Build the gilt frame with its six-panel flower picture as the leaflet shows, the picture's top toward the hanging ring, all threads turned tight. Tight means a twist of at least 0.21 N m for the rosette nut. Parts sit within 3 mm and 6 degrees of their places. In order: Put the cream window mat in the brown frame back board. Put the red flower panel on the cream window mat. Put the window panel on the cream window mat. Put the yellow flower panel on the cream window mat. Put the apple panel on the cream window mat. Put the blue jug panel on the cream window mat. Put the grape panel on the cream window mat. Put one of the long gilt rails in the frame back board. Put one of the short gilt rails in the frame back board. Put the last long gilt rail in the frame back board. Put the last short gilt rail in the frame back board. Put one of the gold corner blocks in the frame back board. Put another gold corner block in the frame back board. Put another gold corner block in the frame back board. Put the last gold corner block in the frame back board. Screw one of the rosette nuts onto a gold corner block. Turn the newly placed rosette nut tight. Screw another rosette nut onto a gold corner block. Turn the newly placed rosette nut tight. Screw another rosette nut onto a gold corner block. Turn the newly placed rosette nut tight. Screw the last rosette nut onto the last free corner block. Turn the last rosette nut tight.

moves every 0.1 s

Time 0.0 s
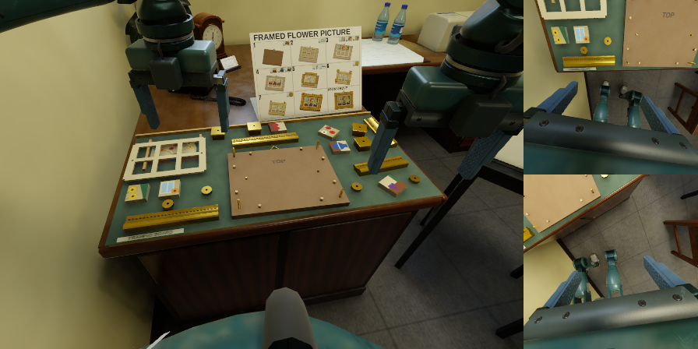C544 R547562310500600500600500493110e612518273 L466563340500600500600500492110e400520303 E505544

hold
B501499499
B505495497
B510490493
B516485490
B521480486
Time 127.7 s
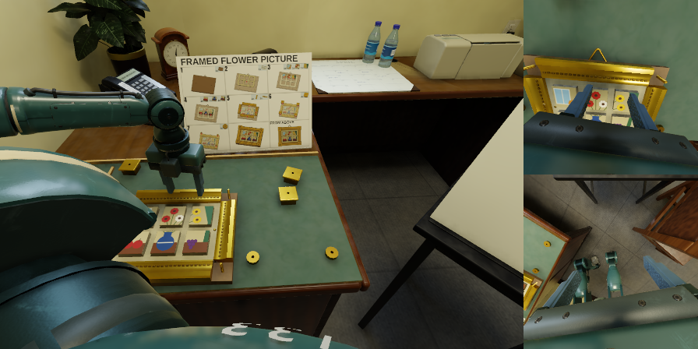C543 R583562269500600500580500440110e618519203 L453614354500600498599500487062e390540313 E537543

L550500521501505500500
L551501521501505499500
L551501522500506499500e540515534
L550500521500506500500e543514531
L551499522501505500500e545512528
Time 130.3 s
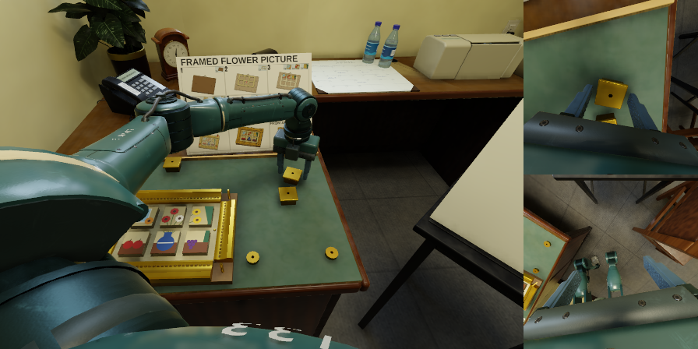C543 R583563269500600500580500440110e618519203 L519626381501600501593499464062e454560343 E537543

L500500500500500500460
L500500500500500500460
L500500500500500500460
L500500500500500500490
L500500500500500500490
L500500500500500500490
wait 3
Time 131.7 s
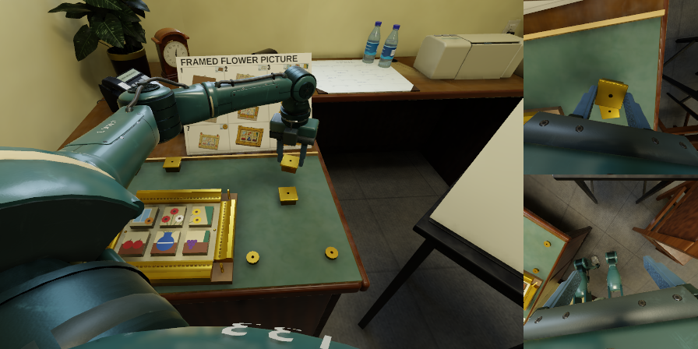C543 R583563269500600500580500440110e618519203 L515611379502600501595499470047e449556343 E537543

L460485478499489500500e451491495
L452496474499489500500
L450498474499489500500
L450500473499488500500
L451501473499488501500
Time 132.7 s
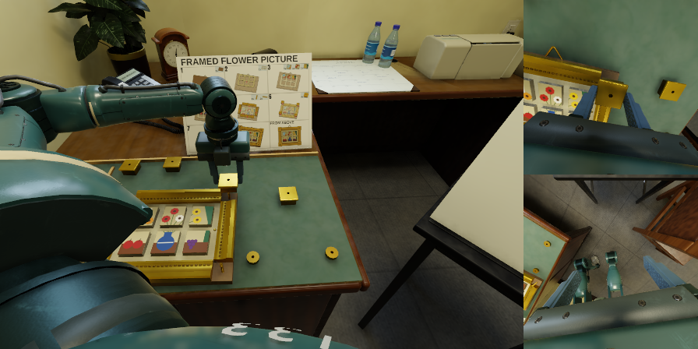C543 R583563269500600500580500440110e618519203 L476611359501600500600499502047e406549329 E537543

L498503499500499500500
hold
L500500500
hold
L500501500
L500502500501500501500
L500503501
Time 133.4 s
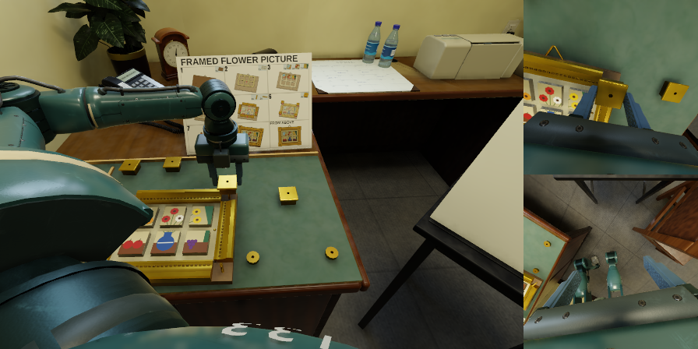C543 R583563269500600500580500440110e618519203 L475612358501600501600499502047e406549329 E537543

L500503501
hold
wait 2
L499501501
L499503502500501500500
L499505501
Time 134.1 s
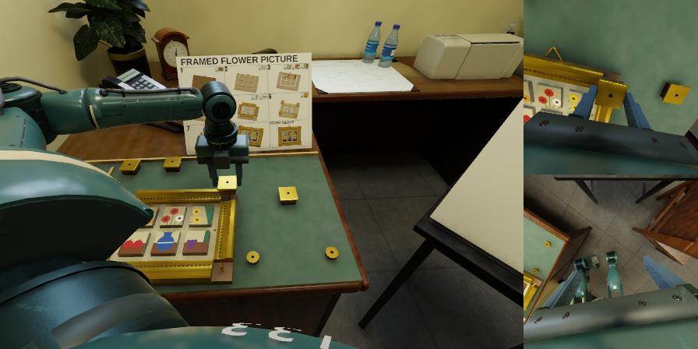C543 R583563269500600500580500440110e618519203 L475613359501600501600499502047e406549329 E537543

L500506500
L501508500
L501511501
L500513501
L500514500
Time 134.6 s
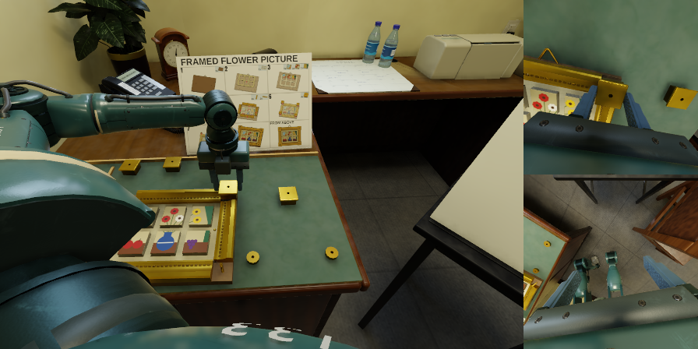C543 R583563269500600500580500440110e618519203 L475618359501600501600499501047e406550329 E537543

L500512500
L500510500
hold
hold
L500501500
hold
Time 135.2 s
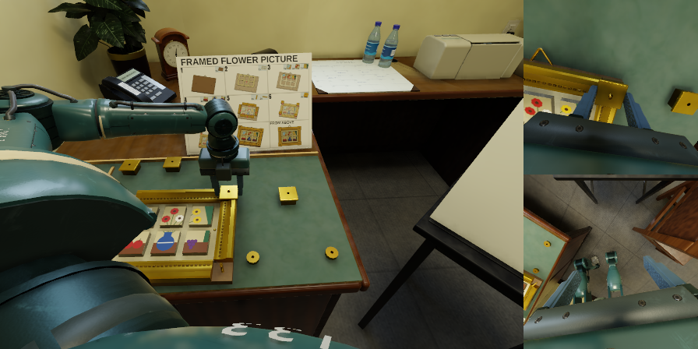C543 R583563269500600500580500440110e618519203 L475622359501600501600499501047e407552329 E537543

L500501500500500500510
hold
hold
hold
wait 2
L500490500
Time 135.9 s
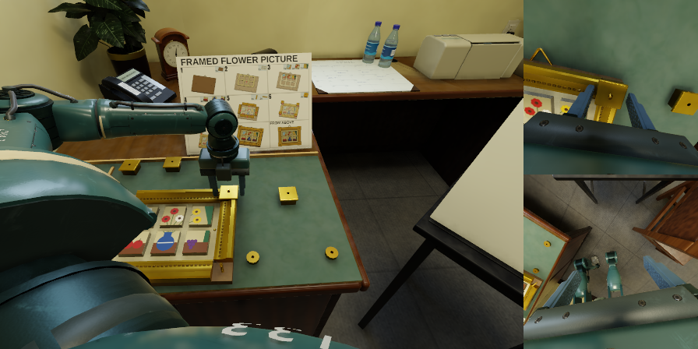C543 R583563269500600500580500440110e618519203 L475622359501600501600499501057e407552329 E537543

L497481501500498500505
L484480507500491500500
L469486513500483500500
L457493518500477500500
L453498519500474500500
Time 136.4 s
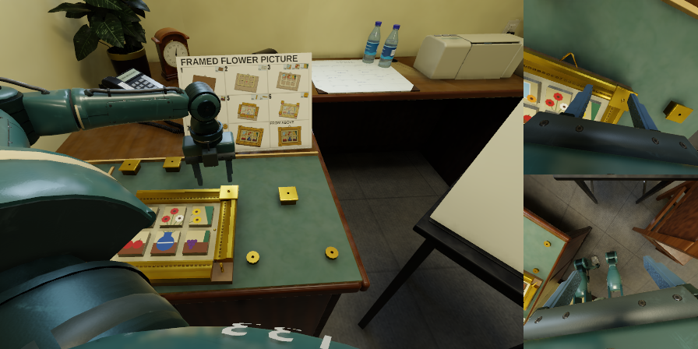C543 R583563269500600500580500440110e618519203 L464615364500600501598499522062e400547325 E537543

L452500520500473500500
L451499520500473500500
L451499520500473500500
L451499520500473500500
L452500520500474500500
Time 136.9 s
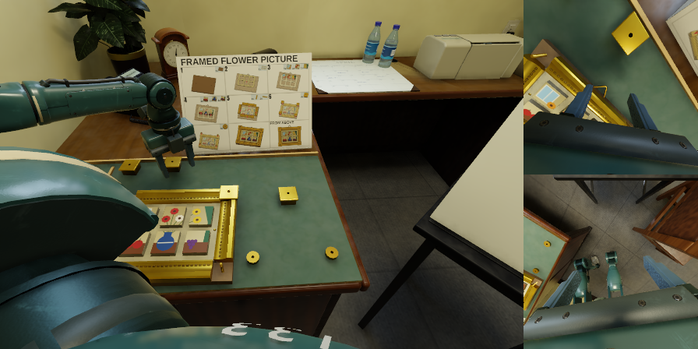C543 R583563269500600500580500440110e618519203 L439615375501600500576499566062e393542317 E537543

L452500519500474500500
L452500519500473500500
L451500520501473501500
L452500520500473501500
L454500519500474500500
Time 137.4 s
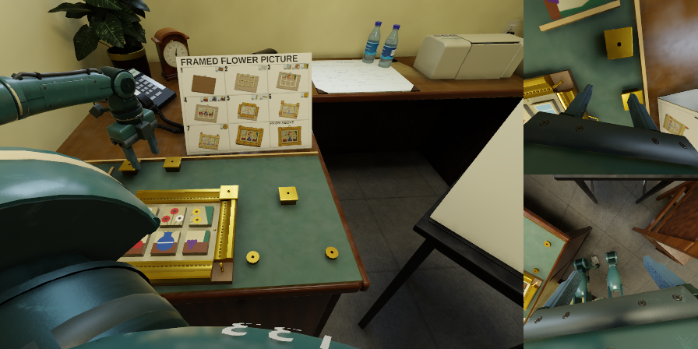C543 R583563269500600500580500440110e618519203 L414615385500600500536500593062e392541315 E537543

L459500517500477500500
L466501514500481501500
L478505509500487501500
L487508505501492501500
L495506502
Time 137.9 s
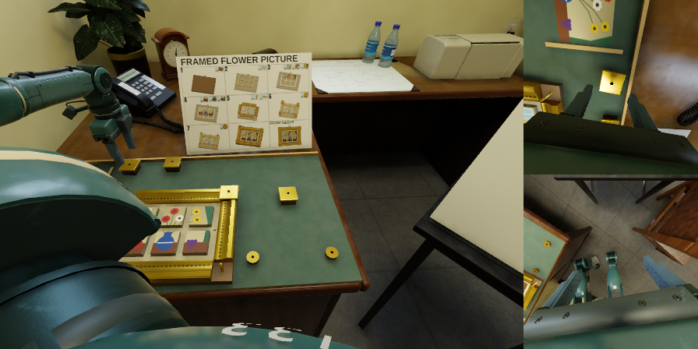C543 R583563269500600500580500440110e618519203 L399617392500600500507500600062e394543318 E537543

hold
L500500500500500500500
hold
hold
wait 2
L501500500
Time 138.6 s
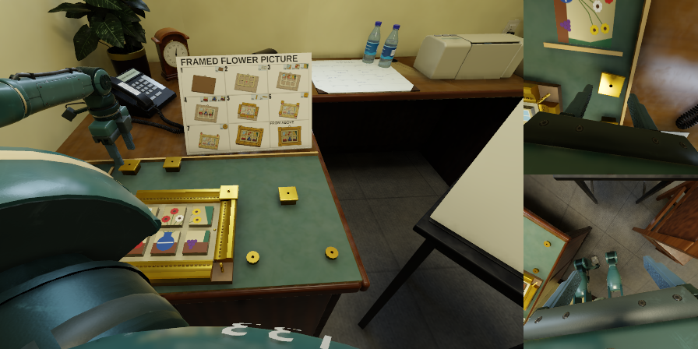C543 R583563269500600500580500440110e618519203 L398617392500600500506500600062e394544318 E537543

hold
hold
hold
L499510501500500499500
L498520501
L498524500499500499500
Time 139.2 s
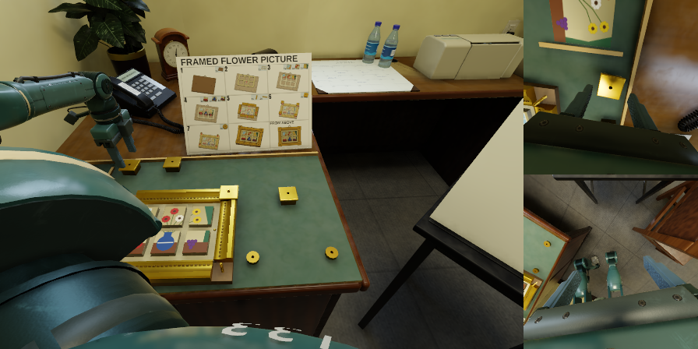C543 R583563269500600500580500440110e618519203 L398621392501600500506500600062e395545319 E537543

L499519500
L499511500
hold
hold
L501500500500500500460
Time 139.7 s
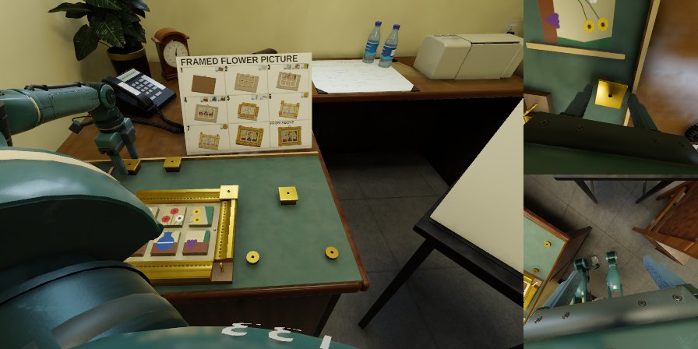C543 R583563269500600500580500440110e618519203 L398626392501600499506501600062e397547321 E537543

L500500500500500500460
L500500500500500500460
L500500500500500500460
L500500500500500500490
L500500500500500500490
L500500500500500500490
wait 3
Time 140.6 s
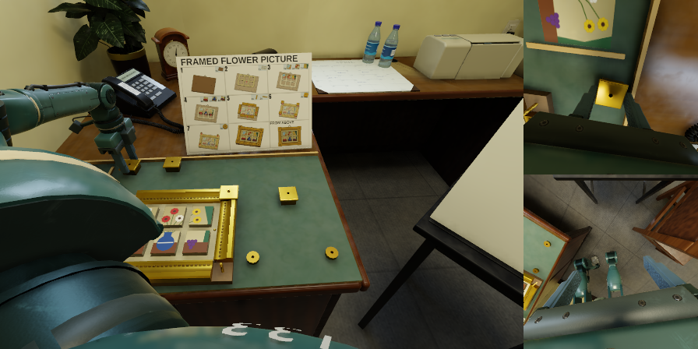C543 R583563269500600500580500440110e618519203 L398626392501600499506501600047e396547321 E537543

L500488500
L500476499
L502464494501499500500
L506461487500498500500
L512470473500497500500
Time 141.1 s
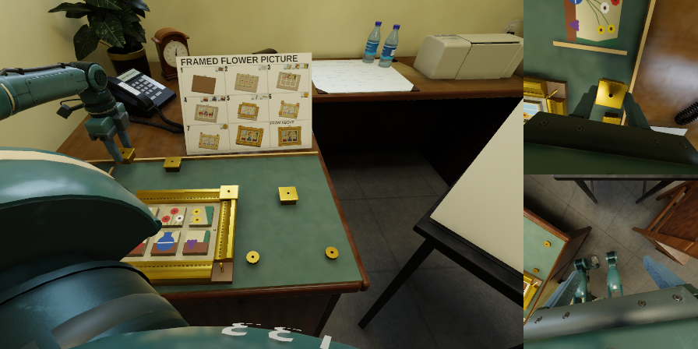C543 R583563269500600500580500440110e618519203 L400612388501600500504500600047e392541316 E537543

L517484459
L520495450500498500500
L521499449499497500500e484479467
L520501454499497500500
L517502461
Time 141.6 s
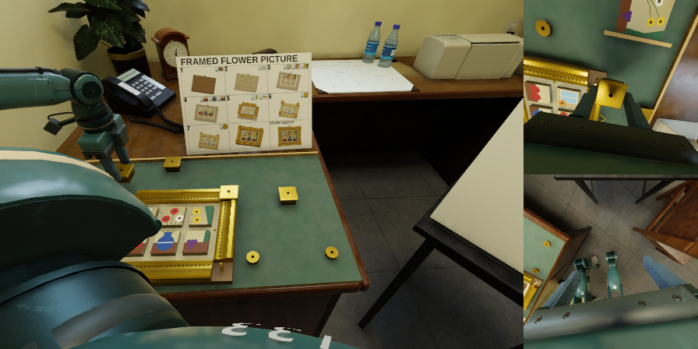C543 R583563269500600500580500440110e618519203 L409609364500600500499500600047e383530299 E537543

L511507473500498499500
L506511485
L502509494
hold
L500500500
hold
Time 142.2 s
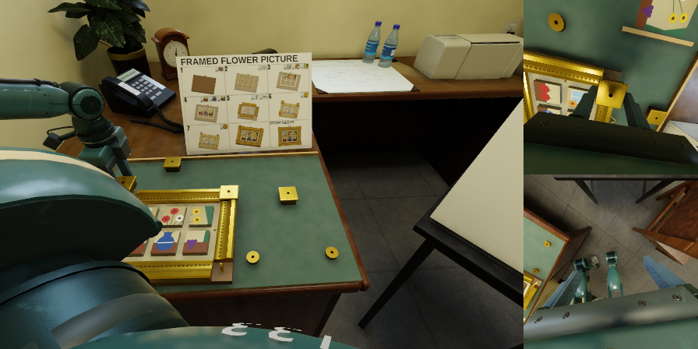C543 R583562269500600500580500440110e618519203 L412612358501600500498500600047e382527295 E537543

hold
L498501500
L497501500
L497501500
L498501501
hold
